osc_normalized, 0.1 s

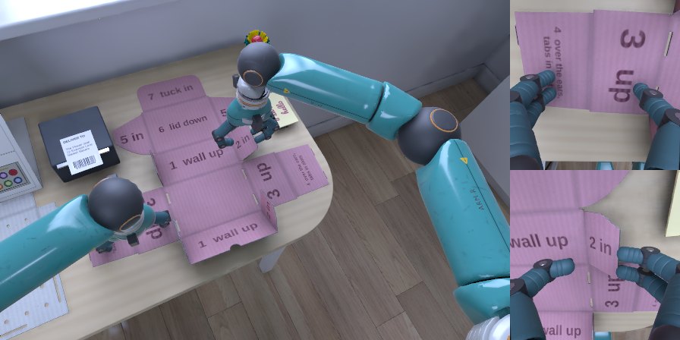R 626 -113 42, 0 4 -100, -2 -100 -4, 44, tips 0 -31 130, 12 31 131, -12 31 131. L 517 159 19, 17 2 -99, -2 -100 -2, 94, tips 0 56 146, 12 -54 147, -12 -56 147. Base. Camera 238 109 746, 39 -27 -88, -40 -91 11

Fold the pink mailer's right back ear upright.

[0.000, 0.050, 0.021, 0.000, 0.000, 0.000, 0.36, 0.000, 0.000, 0.000, 0.000, 0.000, 0.000, 0.000, 0.000, 0.000, 0.000, 0.000, 0.000, 0.000, 0.000, 0.000, -0.45, 0.000, 0.000, 0.000, 0.000, 0.000, 0.000, 0.000, 0.000, 0.000, 0.000, 0.000, 0.000]
